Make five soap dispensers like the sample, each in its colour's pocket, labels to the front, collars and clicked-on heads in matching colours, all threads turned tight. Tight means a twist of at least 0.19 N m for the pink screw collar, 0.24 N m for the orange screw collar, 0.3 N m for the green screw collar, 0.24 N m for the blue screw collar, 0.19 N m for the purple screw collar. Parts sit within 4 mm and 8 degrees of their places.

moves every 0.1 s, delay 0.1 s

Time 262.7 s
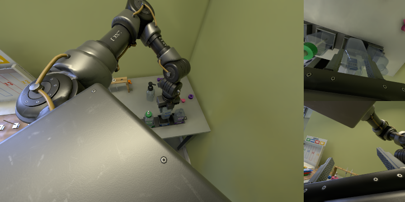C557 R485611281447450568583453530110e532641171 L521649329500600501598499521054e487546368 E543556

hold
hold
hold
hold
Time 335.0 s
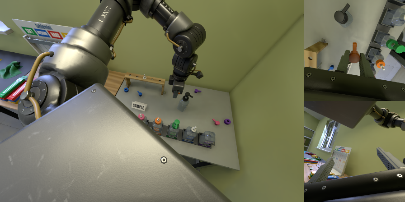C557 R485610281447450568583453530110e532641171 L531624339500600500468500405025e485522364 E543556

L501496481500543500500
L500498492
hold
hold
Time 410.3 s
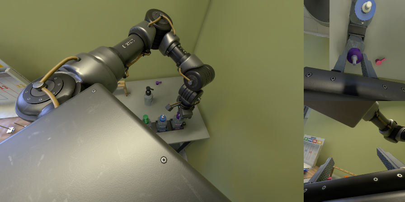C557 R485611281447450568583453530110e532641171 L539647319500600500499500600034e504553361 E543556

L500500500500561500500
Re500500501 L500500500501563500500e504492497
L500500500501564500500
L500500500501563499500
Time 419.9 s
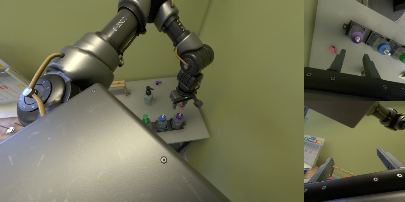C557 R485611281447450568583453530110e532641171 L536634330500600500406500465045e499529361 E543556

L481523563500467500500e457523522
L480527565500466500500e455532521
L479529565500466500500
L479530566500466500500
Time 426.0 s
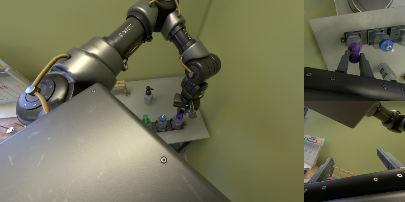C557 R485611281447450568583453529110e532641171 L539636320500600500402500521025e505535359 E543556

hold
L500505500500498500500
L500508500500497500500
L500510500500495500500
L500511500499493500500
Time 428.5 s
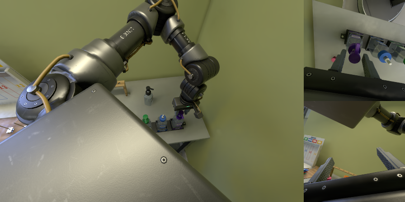C557 R485610281447450568583453530110e532641171 L539638319500600501401500485042e505538359 E543556

hold
hold
L500491500e499489499
L500480500
L502467502499499500500
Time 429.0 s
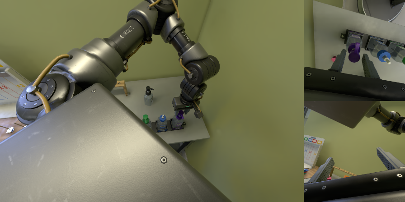C557 R485611281447450568583453530110e532641171 L539637319500600500401500485042e505537359 E543556

L503463506499496500504
L506470513500490500500
L509485521500484500500
L514506532500475500500
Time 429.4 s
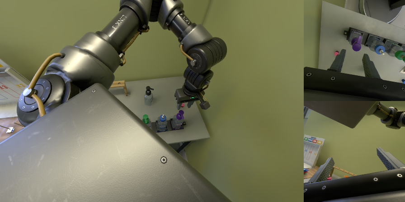C557 R485611281447450568583453529110e532641171 L540625323500600500403500478046e501528359 E543556

L518523541500469500500
L520538546500466501500
L521546547500465500500e505536504
L520553545500466500500
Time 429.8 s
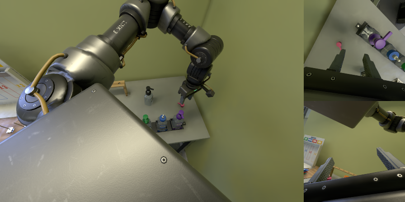C557 R485611281447450568583453530110e532641171 L547633337499600499418499442046e499534362 E543556

L518557541501468499500
L514560533501474500500
L511560525501481499500
L507551515501489499500
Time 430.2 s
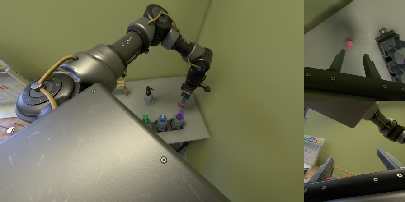C557 R485611281447450568583453530110e532641171 L553655352499600499447499415046e502550362 E543556

L504536507501495499500
L502519501
hold
hold
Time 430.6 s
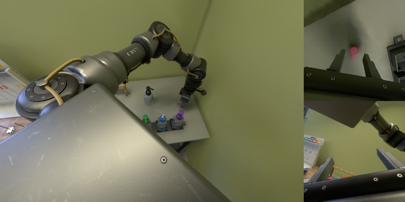C557 R485611281447450568583453530110e532641171 L554667355500600500453500412046e505562359 E543556

L500500500
hold
L500503500
L500509500500501500500
L500516500
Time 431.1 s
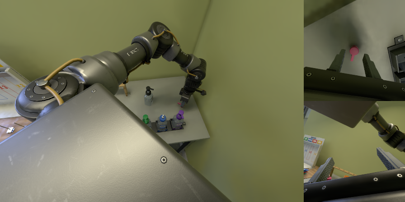C557 R485611281447450568583453530110e532641171 L555668355500600500453500412046e505562359 E543556

L500522500
L500522500
L500518500
L500510500500501500469
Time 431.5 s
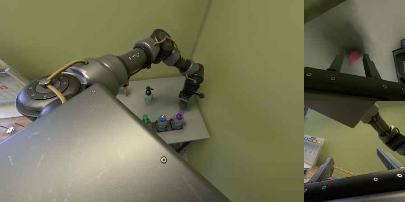C557 R485611281447450568583453530110e532641171 L555675355500600500452500412046e506567358 E543556

hold
L500501500500500500500
hold
hold
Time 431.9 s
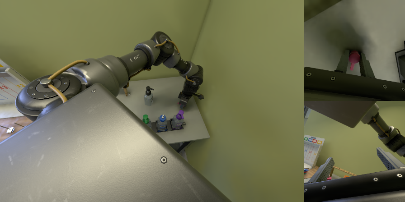C557 R485611281447450568583453530110e532641171 L555677355500600500451500413026e507569357 E543556

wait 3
L499491500500499500500
L497479499500497500500
L492461496500492500500
L485449491500485500500
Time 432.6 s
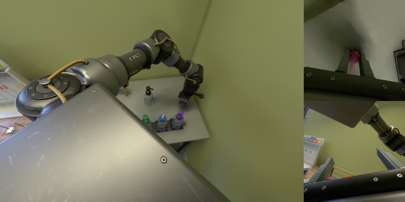C557 R485611281447450568583453530110e532641171 L554674355500600500453500412025e506567358 E543556

L477442486500476500500
Re499500500 L470442483500469500500e469464518
L465446480500462501500
L461448477499458501500
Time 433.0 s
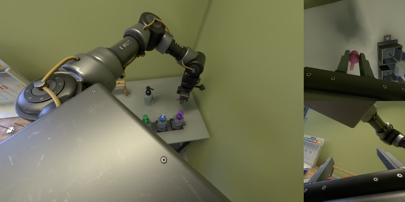C557 R485611281447450568583453530110e532641171 L547654350501600500478501402025e496554365 E543556

L458450476499455501500e470465509
L458451476499455501500e472459506
L458453476500455501500e475453502
L460456477499458501500e475455499
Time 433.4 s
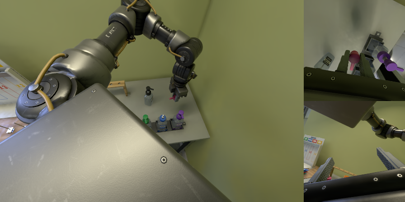C557 R485611281447450568583453530110e532641171 L532635342501600500533500406025e484541369 E543556

L468465482499466501500
L478475487499476501500
L489488493499488501500
L496496498500495501500
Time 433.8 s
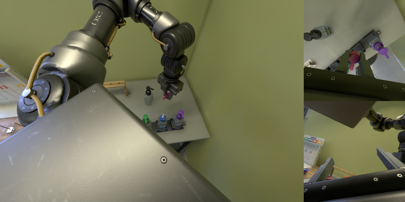C557 R485611281447450568583453530110e532641171 L520621335501600500571500430025e476528369 E543556

hold
hold
hold
B499500503
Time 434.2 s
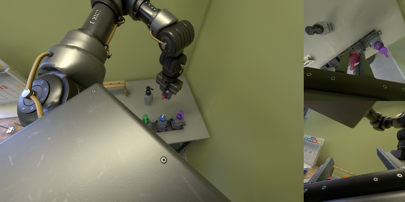C557 R485611281447450568583453530110e531641171 L519620334500600500574500433025e475527369 E543556

B495500514
B488500529
L498499499 B482499545
L496498498 B477499558
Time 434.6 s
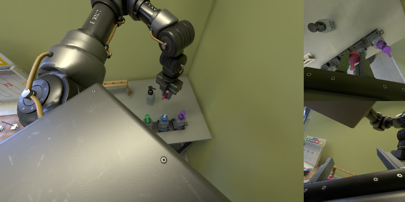C557 R485611281447450568583453530110e530641170 L518620334499600500574501433025e474527368 E543556

B473498568
R498500499 L498499499 B471498572
L500500500 B469498577
B469498576
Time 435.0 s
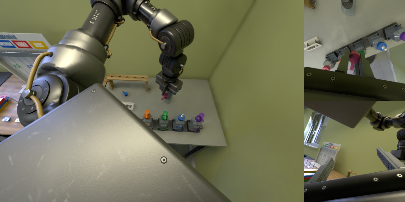C557 R485611281447450568583453530110e532641171 L518620334500600500574500433025e475527368 E543556

B470498574
B473498567
B477499557
B483499543
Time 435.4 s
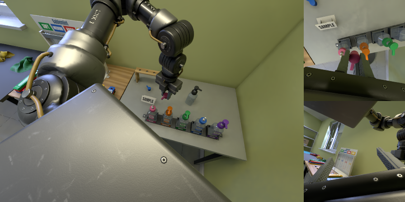C557 R485611281447450568583453529110e532641171 L518620335500600500574500433025e472527368 E543556

L503501500 B488499529
R503500501 L504501500 B494500515
hold
hold
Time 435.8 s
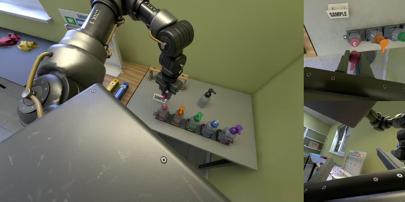C557 R485611281447450568583453529110e532641171 L519620334500600500574500433025e475527369 E543556

hold
hold
hold
L500506500
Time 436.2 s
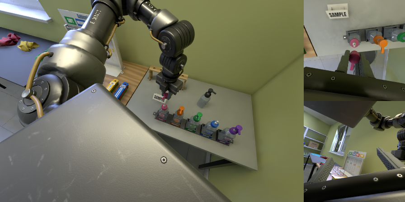C557 R485611281447450568583453530110e531641171 L519620334500600500574500433025e475527368 E543556

L501512500
L501516500
L500515500
L499510500
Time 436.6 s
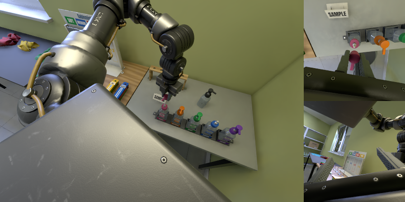C557 R485611281447450568583453530110e531641171 L519624334500600500574500433025e476530369 E543556

hold
hold
hold
hold
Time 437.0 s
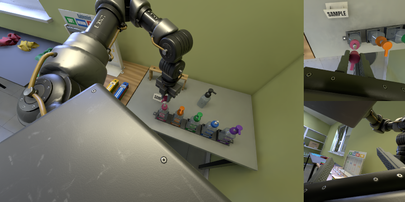C557 R485611281447450568583453530110e531641171 L519626334500600500574500433025e477532370 E543556

hold
L501508499
L501517499
L501524499
L500524500
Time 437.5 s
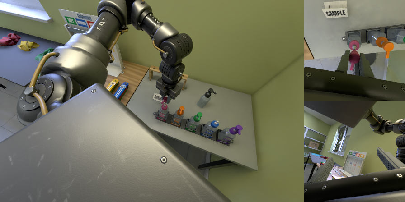C557 R485611281447450568583453530110e531641171 L519630334500600500574500433025e478534370 E543556

L499519500
L499513500
hold
hold
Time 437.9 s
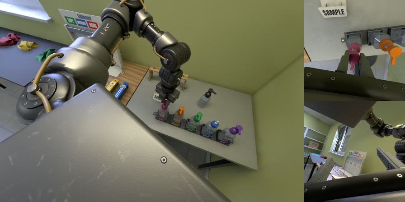C557 R485611281447450568583453530110e531641171 L519636334500600500574500433025e479540370 E543556

hold
L500502500
hold
L500504500500499500500
L500507500500497500500
L500510500500496500500
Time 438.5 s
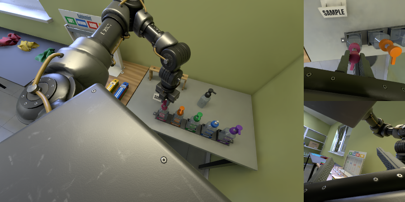C557 R485611281447450568583453529110e532641171 L519637334500600500574500433025e479540371 E543556

L500511500499494500500
L500511500499492500500
L500512500499490500500
L500512500499490500500
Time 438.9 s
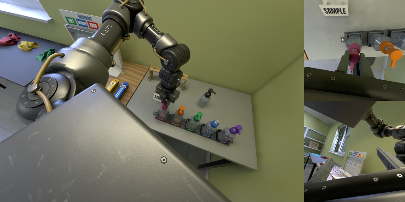C556 R485611282447450568583453529110e532641172 L519638335500600500579500439025e479542371 E543556

L500511500499489500500e503505499
L500509500500488500500e502505500
L500509500500487500500e502505500
L500509500500488500500
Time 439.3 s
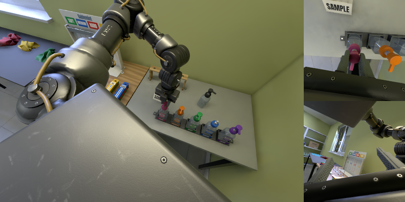C556 R485611282447449568583453529110e532641172 L519639335500600500586500450025e479542371 E543556

L500509500499490500500
L500509500499493500500
L500509500499495501500
hold
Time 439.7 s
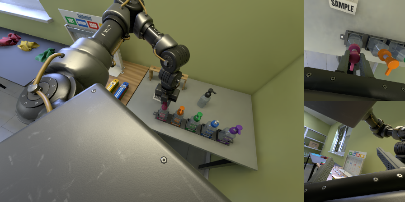C556 R485611282447450568583453529110e532641172 L519638335501600500592500461025e479542371 E543556

hold
hold
L500505500
L500502500500500500517
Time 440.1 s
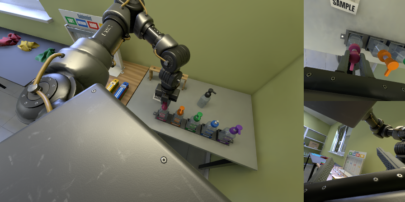C556 R485611282447450568583453529110e532641172 L519638335500600500593500463025e480542371 E543556

L500501500
hold
hold
hold
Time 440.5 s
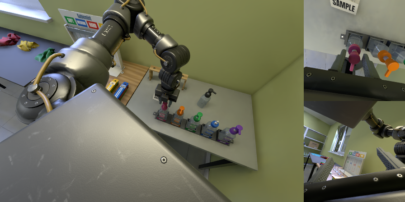C557 R485610281447450568583453530110e531641171 L519639334500600500593500463042e479542370 E543556

hold
hold
L500490500
L500479501
L500466503499503500500
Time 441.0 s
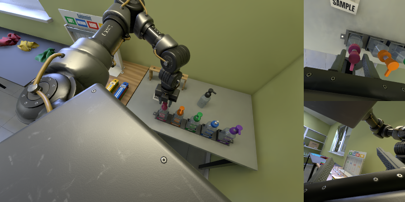C557 R485611281447450568583453530110e531641171 L519638334500600500593500463042e479541370 E543556

L499461506499507500537
L499463514500516500500
L498472522500524500500e480478499
L497486533500535500500e476487501
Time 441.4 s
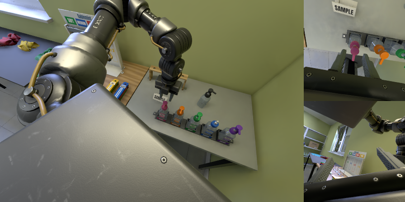C557 R485611281447450568583453529110e531641171 L519624337500600500589500454047e474531370 E543556

L497497541500544500500e476493502
L496508548500552500500e480501502
L497514553500557500500e483505503
L496519554500559500500e488509503
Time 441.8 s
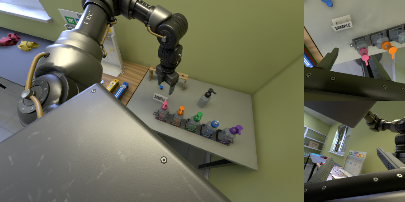C557 R485611281447450568583453530110e531641171 L517622353500600499546500411079e464529371 E543556

L496521555501560500500
L496523555501560500500
L496526555501560500500
L496530551500556500500e502523504
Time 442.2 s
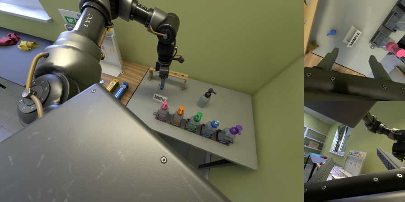C557 R485611281447450568583453530110e531641171 L516629371500600500481500402079e462532372 E543556

L497535546500551499500e505529504
L498541535500540499500e509530503
L499545526501530499500e514528501
L500551515501519500500e516531501
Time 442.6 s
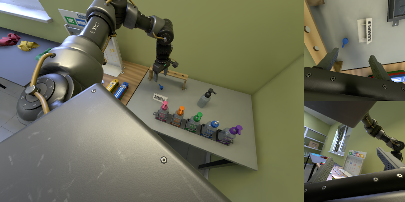C557 R485611281447450568583453530110e531641171 L515642388500600499425499434079e464541373 E543556

L500557507501510500500e517537500
L500553502e516533498
L500540500e511526498
L501523499e506515498
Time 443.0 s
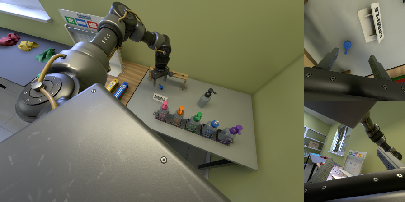C557 R485611281447450568583453530110e531641171 L514661393499600500414499448079e471553373 E543556

Le500509499
hold
hold
hold
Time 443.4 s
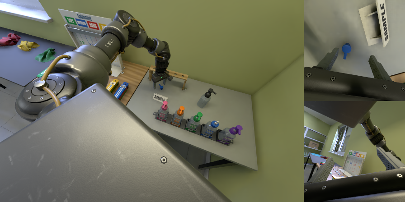C557 R485611281447450568583453529110e531641171 L515667393500600500414500448079e472557372 E543556

L500512499500501500500
L500523499
L500529499
L500523500500500500460
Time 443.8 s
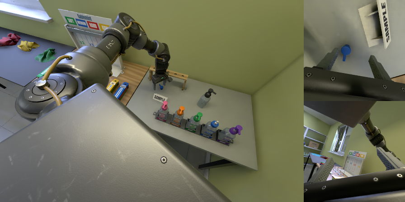C557 R485611281447450568583453530110e532641171 L515671393500600500414500449079e473560372 E543556

L500513500500500500460
L500505500500500500460
hold
hold
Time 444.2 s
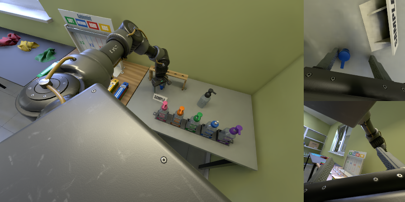C557 R485611281447450568583453530110e531641171 L514677393500600500414500449079e475565371 E543556

hold
hold
L500500500500500500460
L500500500500500500460
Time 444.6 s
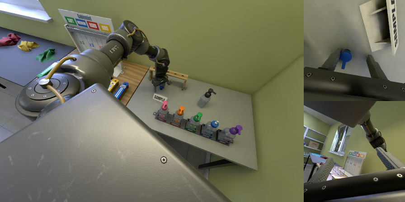C557 R485611281447450568583453530110e531641171 L515677393500600500414500449059e475565371 E543556

L500500500500500500470
hold
hold
hold
